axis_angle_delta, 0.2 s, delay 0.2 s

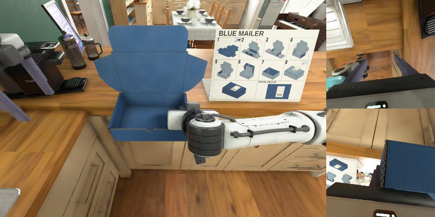R 507 -78 69, 83 0 -56, 1 100 0, 9. L 440 367 161, 0 0 -100, 100 0 0, 100. Base. Head 0 45. Camera 151 0 427, 71 0 -71, 0 -100 0

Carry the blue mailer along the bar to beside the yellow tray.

right position: 0.0 -0.1 0.0; rotation: 0.98 0.17 0.05 0.2; gripper: 0.0
left position: 0.0 -0.1 0.0; rotation: -0.36 0.62 0.70 0.2
base: 0.5 0.0 -3.9
